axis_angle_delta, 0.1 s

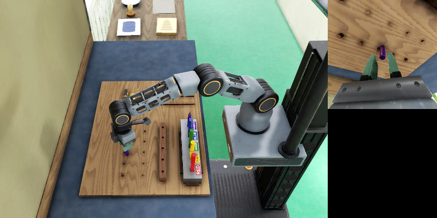R 628 189 86, 0 0 -100, -56 83 0, 27. Base. Camera 466 934 1088, 0 -68 -73, -100 0 -1

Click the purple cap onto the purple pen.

position: -0.1 0.0 -1.5
base: 0.0 0.0 0.0
